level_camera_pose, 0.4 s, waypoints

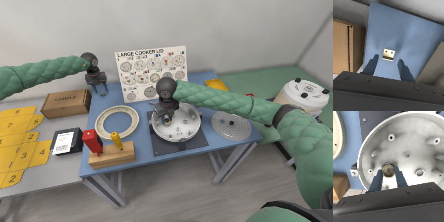R 2 604 479, 0 100 0, 87 0 49, 32. L -419 644 754, 0 100 0, 97 0 25, 54. Base. Head -10 48. Camera 689, 0 75 67, 100 0 0
R501651370500600500587500549032 L395661438500600500597500525054 B500500500 E500500

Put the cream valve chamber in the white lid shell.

R501653370500600500587500549000
